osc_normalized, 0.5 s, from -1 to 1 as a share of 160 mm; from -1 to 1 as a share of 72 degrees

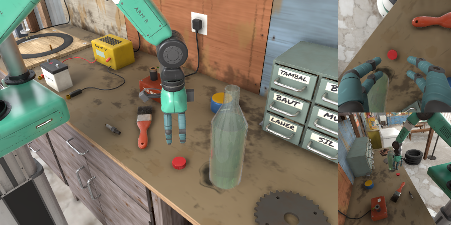R 383 367 128, -1 0 -100, -68 73 0, 57, tips 18 -37 146, 18 36 146, -18 36 146, -18 -36 146. Camera 817 -86 643, -58 57 -58, 73 68 -6

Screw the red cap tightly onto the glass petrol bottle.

[0.092, -0.009, -0.291, -0.003, 0.003, 0.105, 0.09, 0.000, 0.000, 0.000, 0.000, 0.000, 0.000, 0.000, 0.000, 0.000, 0.000, 0.000, 0.000]
